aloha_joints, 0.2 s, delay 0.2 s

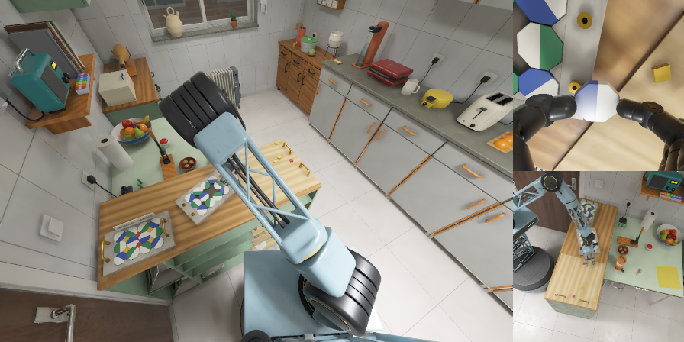R joints -50 51 -29 104 40 36 31, 640 309 57, 0 0 -100, 82 -57 0, 43, tips 0 -36 158, 30 106 171, 0 30 160, -30 110 169. Torso joints 624. Base. Camera 15 201 908, 62 -3 -79, -4 -100 0
[-0.867, 0.890, -0.506, 1.815, 0.704, 0.622, 0.536, 0.28, 0.000, -0.036, 0.158, 0.030, 0.106, 0.171, 0.000, 0.030, 0.160, -0.030, 0.110, 0.169, 0.624, 0.000, 0.000, 0.000]

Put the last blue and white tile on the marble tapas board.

[-0.859, 0.855, -0.365, 1.807, 0.528, 0.574, 0.133, 0.19, 0.000, -0.035, 0.157, 0.030, 0.106, 0.170, 0.000, 0.027, 0.159, -0.030, 0.114, 0.166, 0.623, 0.000, 0.000, 0.000]
